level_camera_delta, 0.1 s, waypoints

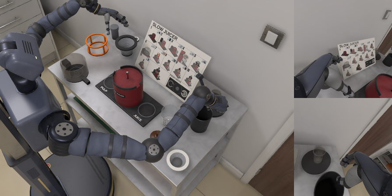R 332 1078 744, -1 99 17, 99 -1 14, 38, tips 15 20 124, 24 73 125, 6 73 125, -10 40 66, -21 39 60. L -153 955 1176, 38 76 -52, -81 0 -59, 96, tips 15 12 123, 21 -106 124, 4 -106 125, -13 -107 122, -28 -104 102. Base. Camera 1245, 1 80 60, 100 -1 0

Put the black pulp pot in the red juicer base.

R499539505501500500485t500507500i500492500m500492500r500499499l500500499 L500500500 B500500500
